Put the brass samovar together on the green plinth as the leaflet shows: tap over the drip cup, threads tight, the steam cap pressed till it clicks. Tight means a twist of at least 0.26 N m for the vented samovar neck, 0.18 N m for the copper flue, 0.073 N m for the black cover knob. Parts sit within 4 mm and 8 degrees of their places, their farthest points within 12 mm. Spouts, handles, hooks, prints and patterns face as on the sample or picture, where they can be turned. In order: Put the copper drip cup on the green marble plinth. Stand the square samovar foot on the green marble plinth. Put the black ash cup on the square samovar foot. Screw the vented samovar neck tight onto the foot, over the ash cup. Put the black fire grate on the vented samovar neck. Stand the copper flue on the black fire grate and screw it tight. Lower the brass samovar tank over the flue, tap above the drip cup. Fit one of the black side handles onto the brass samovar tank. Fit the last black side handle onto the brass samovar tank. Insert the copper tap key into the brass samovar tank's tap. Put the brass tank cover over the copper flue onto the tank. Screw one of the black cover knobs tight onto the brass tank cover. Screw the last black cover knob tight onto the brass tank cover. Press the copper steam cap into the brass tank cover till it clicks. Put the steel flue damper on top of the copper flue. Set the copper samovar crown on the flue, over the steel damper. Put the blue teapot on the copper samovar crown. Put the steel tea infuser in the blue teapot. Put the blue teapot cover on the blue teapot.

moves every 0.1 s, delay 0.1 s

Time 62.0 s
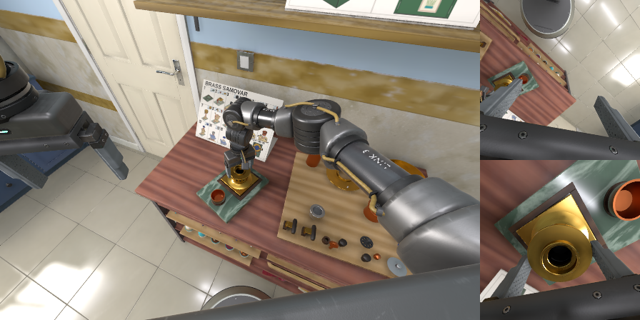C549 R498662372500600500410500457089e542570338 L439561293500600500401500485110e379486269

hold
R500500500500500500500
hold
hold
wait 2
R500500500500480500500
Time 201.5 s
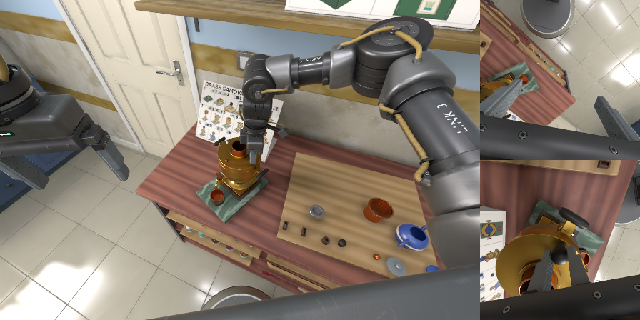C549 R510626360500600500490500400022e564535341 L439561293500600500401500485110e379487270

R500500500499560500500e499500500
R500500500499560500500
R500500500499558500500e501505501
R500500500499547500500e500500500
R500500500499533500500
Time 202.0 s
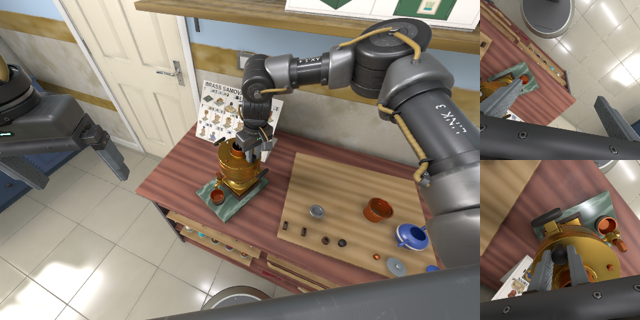C549 R510627360500600500417500445022e563536341 L439561293500600500401500485110e379487270

R500500500499520501500
R500500500500512501512
hold
R500500500500502500500
hold
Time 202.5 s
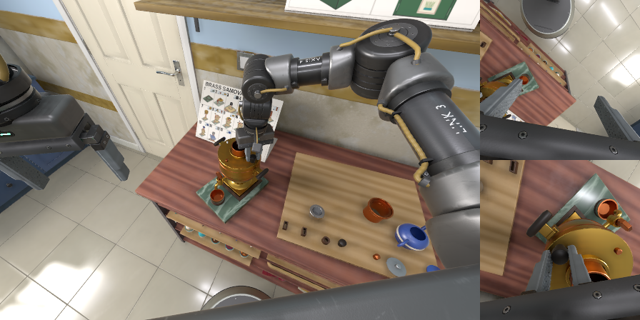C549 R510627361500600500403500476025e564536341 L439561293500600500401500485110e379487270

R500500499499497500500
R500500499499477501500e499494499
R500500499500456501500
R500500500501442500500
R500499500501439500500e494486497
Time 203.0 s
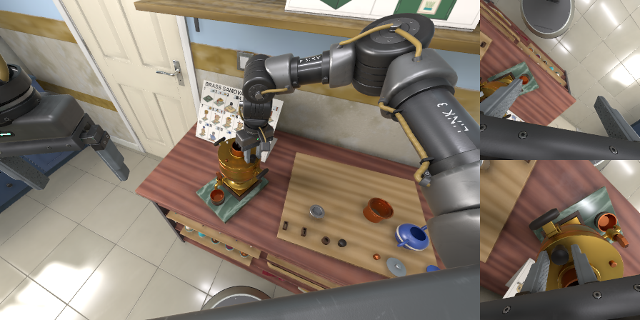C549 R510627360499600500417499444034e563534341 L439561293500600500401500485110e379487270

R500499500500438500500
R501499500500438500500
R500500499500438500500e493485496
R500500500500438500500
R500500500500438500500
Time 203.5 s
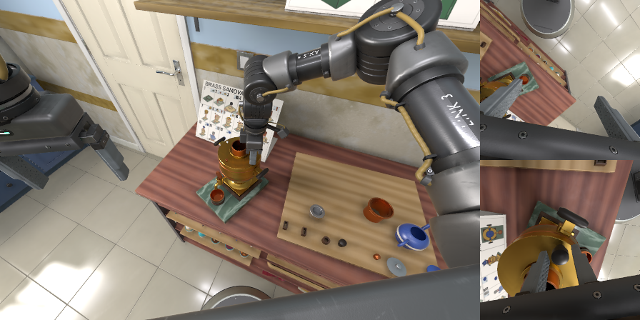C549 R510626360500600500505500400034e561528339 L439561293500600500401500485110e379487270

R500500500500439500500e498493498
R500500500500439501500
R500500500500439501500e501500500
R500499500500438500500
R500500500501438500500e501502501
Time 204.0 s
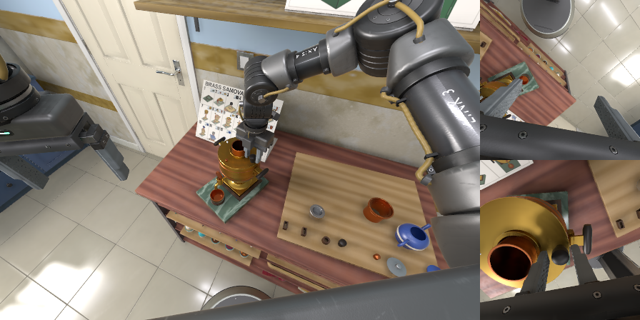C549 R510626360499600499587500451034e558524338 L439561293500600500401500485110e379487270

R500499500501438500500
R501500499500438500500e503503501
R501500500500438500500
R500500500500439500500e502503501
R500500500500439501500
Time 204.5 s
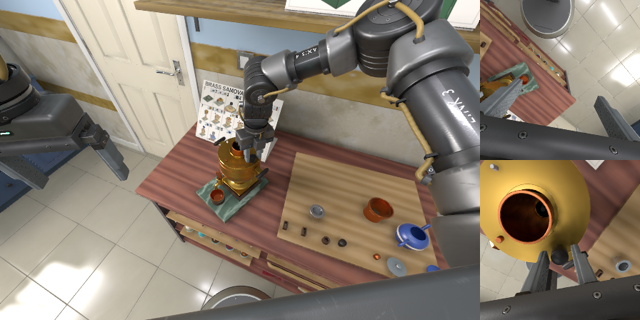C549 R510626360500600500592500540034e558524338 L439561293500600500401500485110e379487270

R500500500500441500500e502503501
R500500500500453500500
R500500500500467500500
R500500500500476500500
R500500500500480500500e501500500
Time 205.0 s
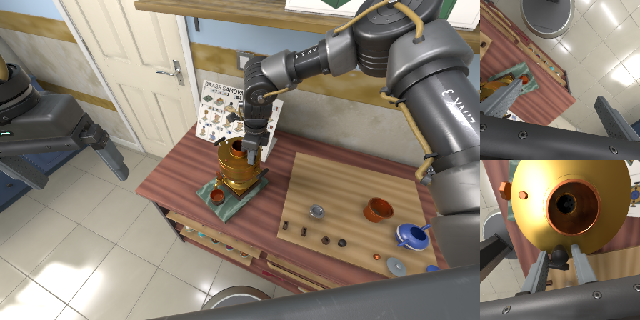C549 R510626360500600500528500596034e558524338 L439561293500600500401500485110e379487270

R500499500500480500500
R501500500500478500500e503502501
R500500500500465500500e502503501
R500500499500451500500
R500500500500441501500e500500500
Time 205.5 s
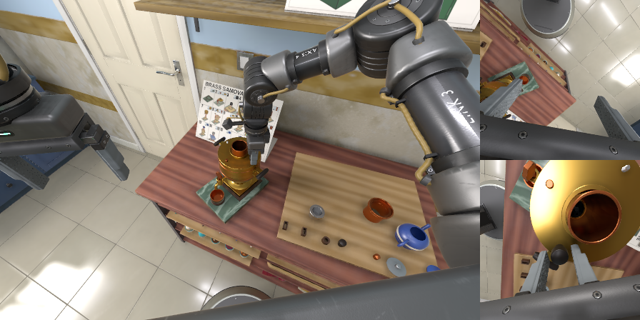C549 R510626360500600500484500599034e558524338 L439561293500600500401500485110e379487270

R500499500500438500500e500497499
R500500500500438500500
R500500500500441500500
R500500500500454500500
R500500499500470500500
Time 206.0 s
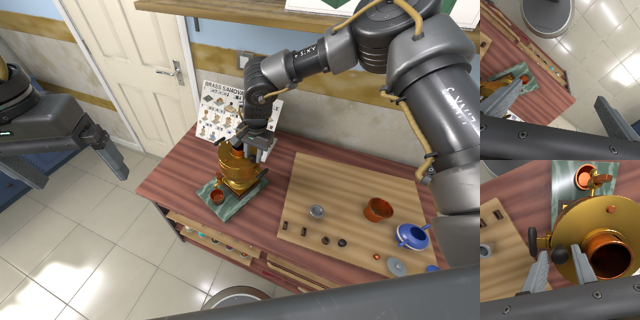C549 R510626360500600500409500541034e557522337 L439561293500600500401500485110e379487270

R500499499500485500500
hold
hold
R500501500500500500478
hold
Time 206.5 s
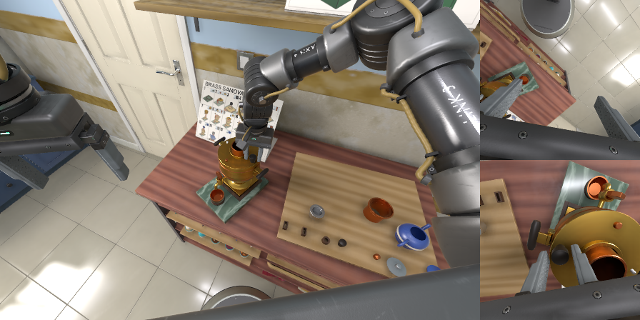C549 R510626360500600500403500523034e556521337 L439561293500600500401500485110e379487270

R500500500
hold
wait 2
R500500500500523500500
R500500500500545500500
R500500500500558500500
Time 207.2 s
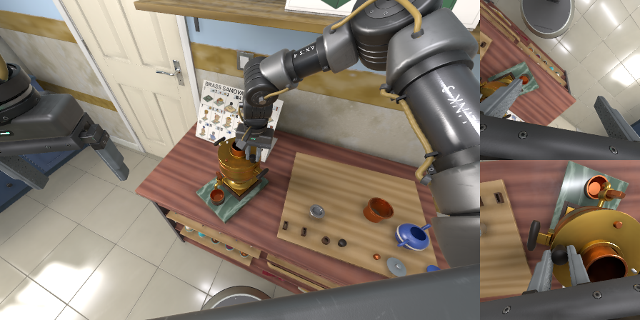C549 R510626360500600500405500531023e556521337 L439561293500600500401500485110e379487270

R500500501500558500500
R500500500500545500500
R500500500500532500500
R500500500500523500500
R500500500500520500500
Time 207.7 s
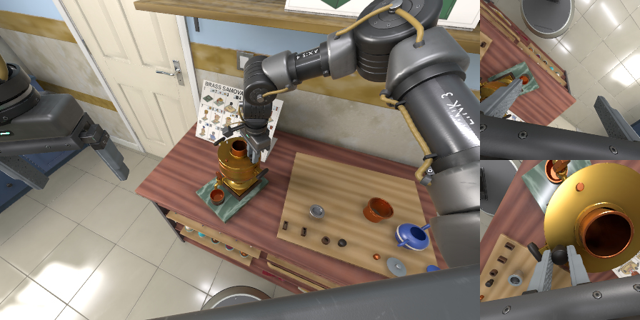C549 R510626360500600500456500590023e560527339 L439561293500600500401500485110e379487270

R500500500500520500500
R500500500500522500500
R500500500500535500500
R500500500500548500500
R500500500500557500500e504509502
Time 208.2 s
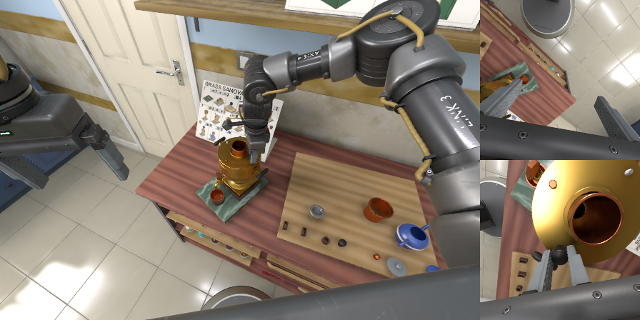C549 R510626360500600500495500600023e561529340 L439561293500600500401500485110e379487270

R500500500500557500500
R500500500500546500500
R500500500500533500500
R500500500500523500500
R500500500500520500500
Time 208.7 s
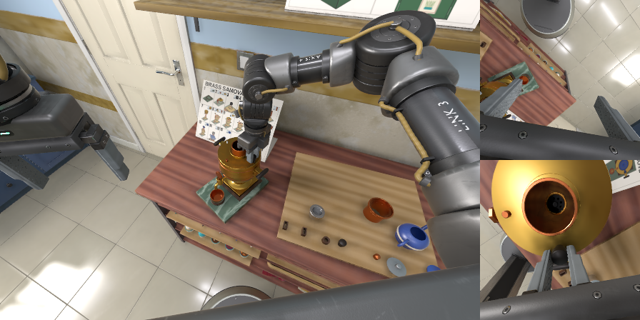C549 R510626360500600500568500573023e563534341 L439561293500600500401500485110e379487270

R500500500500520500500
R500500500500522500500
R500500500500534500500e499496499
R500500500500549500500
R500500500500558500500e498495499
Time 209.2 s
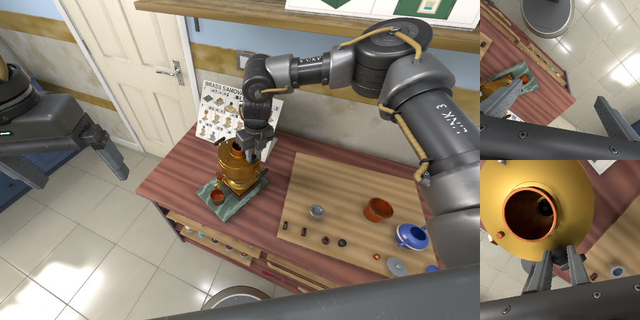C549 R510626361500600500591500542023e564535341 L439561293500600500401500485110e379487270

R500500500500560500500
R500500500500560500500e499497500
R500500500500558500500e501500500
R500500500500546500500
R500500500500532500500
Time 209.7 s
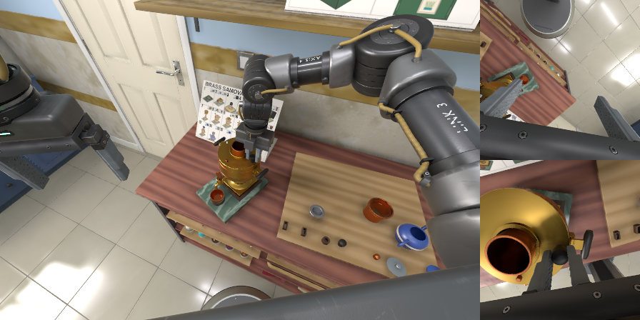C549 R510627360500600500591500458023e563535341 L439561293500600500401500485110e379487270

R500500500500523500500e501499500
R500500500500520500500e499494499
R500500500500520500500
R500500500500522500500
R500500500500535500500e502504501
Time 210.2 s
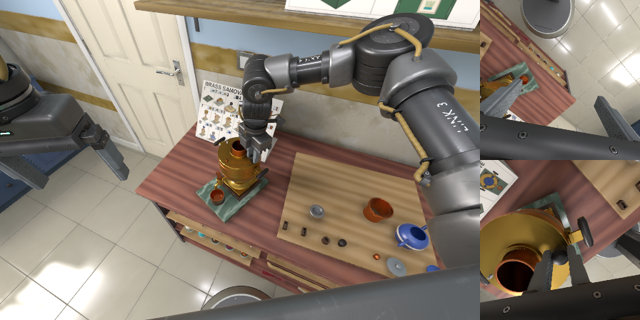C549 R510626361500600500559500419023e563534341 L439561293500600500401500485110e379487270

R500500500500548501500e501499500
R500500500500558500500
R500500499500560500500e500497499
R500500499500561500500
R500500500500558500500e501499500
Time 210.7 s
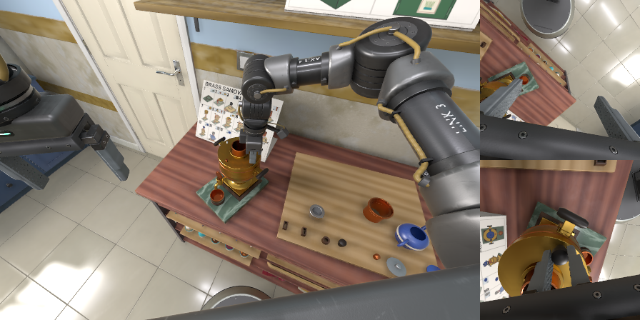C549 R510626360500600500483500401023e563535341 L439561293500600500401500485110e379487270

R500500500500546500500e500498500
R500500500500532500500
R500500500500523500500
R500500500500520500500
R500500500500520500500e502501500
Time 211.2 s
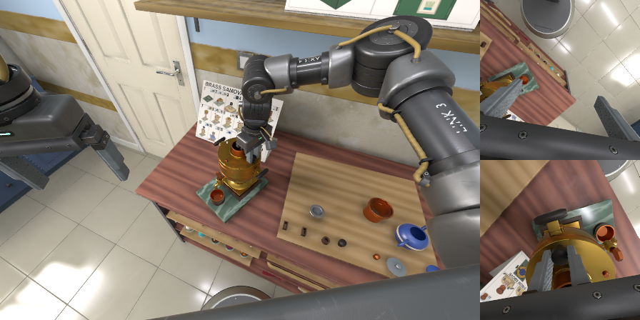C549 R510627360500600500424500435023e563535341 L439561293500600500401500485110e379487270

R500500500500520500500
R500500500500522500500
R500500500500522500500
R500500500500518500500
R500500500500511500512
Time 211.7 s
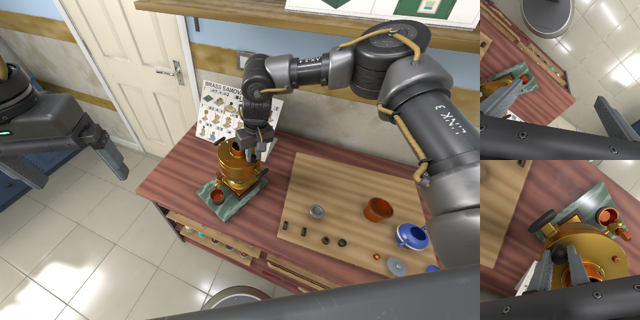C549 R510626360500600500406500465023e564537341 L439561293500600500401500485110e379487270

hold
hold
hold
R500500500500497500500
R500500500500478500500
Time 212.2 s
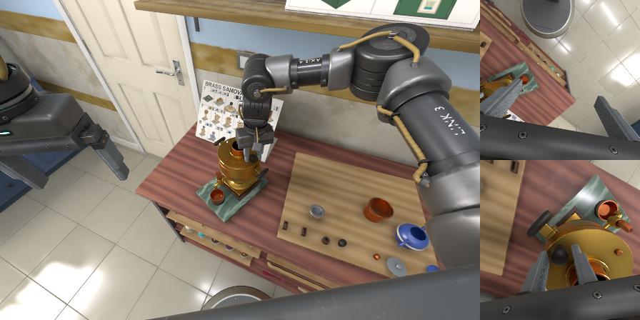C549 R510627360500600500403500475035e564537341 L439561293500600500401500485110e379487270

R500499500500456500500e498488498
R500499499500442500500
R500499500500439500500
R500500500500438500500
R500500500500438501500e496486497
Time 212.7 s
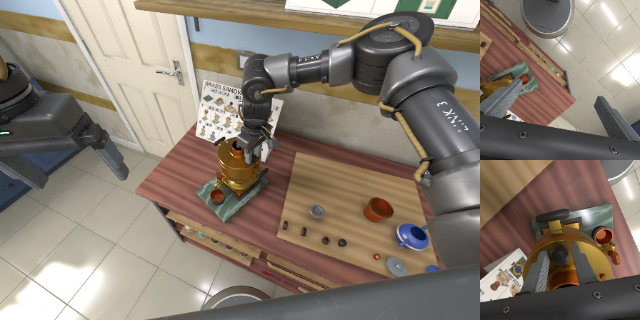C549 R510626360500600500439500420035e562533340 L439561293500600500401500485110e379487270

R501500500500438500500
R501499500500439500500
R500500500500438500500
R500500500500438500500e493486496
R500500500500439500500
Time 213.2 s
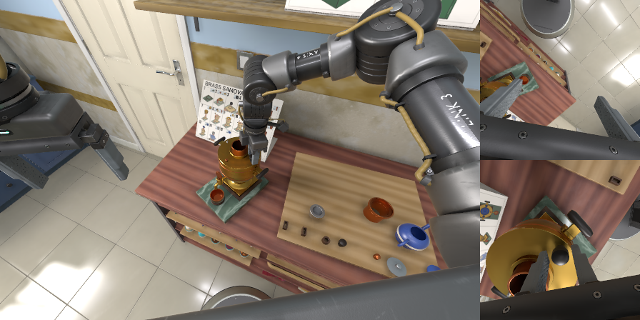C549 R510626360500600500536500407035e560527339 L439561293500600500401500485110e379487270

R500499500500439500500e497493498
R500500499500439500500e502499500
R500500500500438501500e502502501
R501500500500438501500e501500500
R501500500500438500500e500500500
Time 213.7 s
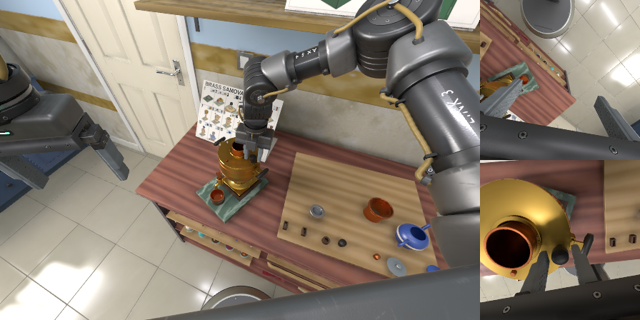C549 R510626360500600500596500471035e559525338 L439561293500600500401500485110e379487270

R500500500501438500500e500500500
R499500500500439500500
R500500500500439500500e500500500
R500499500500439500500
R501500500500439500500e503503501
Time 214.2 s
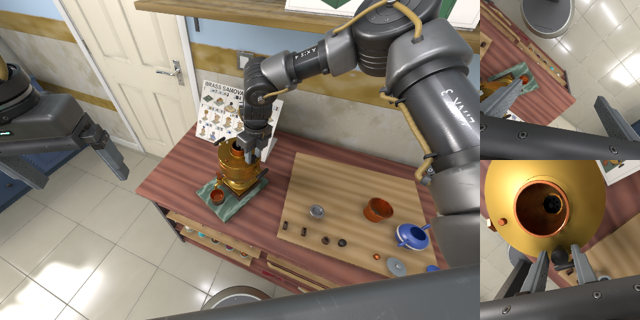C549 R510627361500600500568500574035e558524338 L439561293500600500401500485110e379487270

R500499500500438500500
R500500500500439500500e503503501
R500499500500441500500
R500501499500453500500
R500500500500468500500e500500500
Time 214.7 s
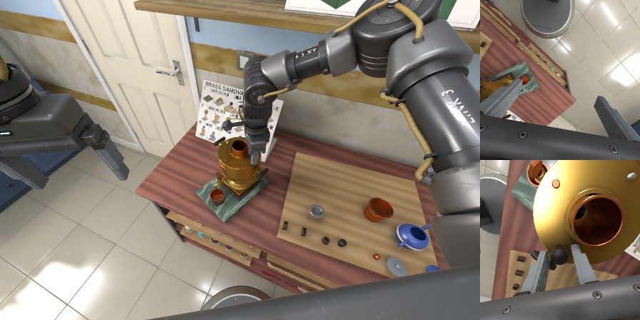C549 R510627361500600500474500597035e558524338 L439561293500600500401500485110e379487270

R500500500500477500500e504506502
R500500500500479500500
R500500500500480500500
R500500500500478500500
R500499499500465500500
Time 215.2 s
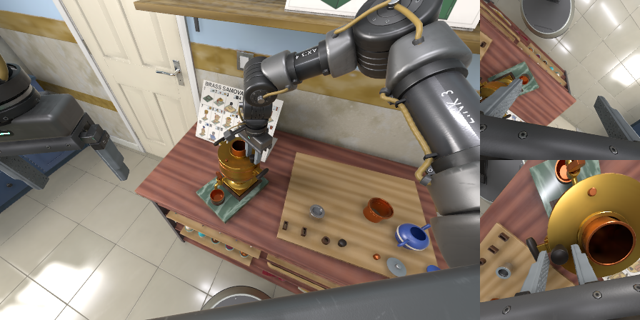C549 R510627360500600500435500576035e558524338 L439561293500600500401500485110e379487270

R500499499500453500500
R500500500500457500500
R500500500500471500500
R500500500500486500500
R500500500500495500500
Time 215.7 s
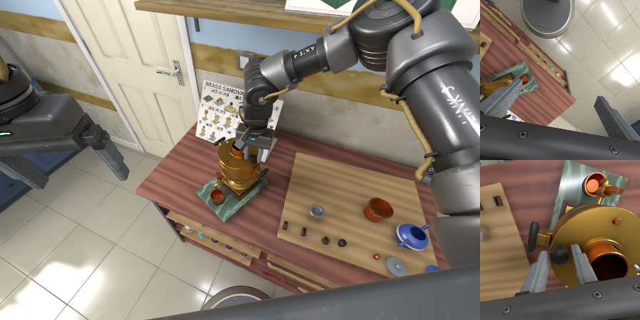C549 R510627360500600500404500526035e556521337 L439561293500600500401500485110e379487270

R501500500500499500500
R500500500500500500478
hold
R500500500
hold
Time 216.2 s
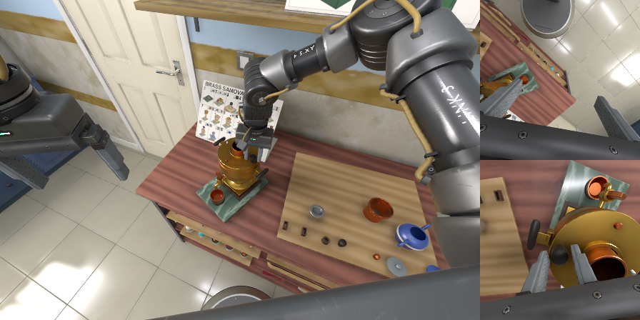C549 R510627360500600500402500522026e556521337 L439561293500600500401500485110e379487270

hold
hold
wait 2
R500500500500521500500
R500500500500542500500
R500500500500556500500
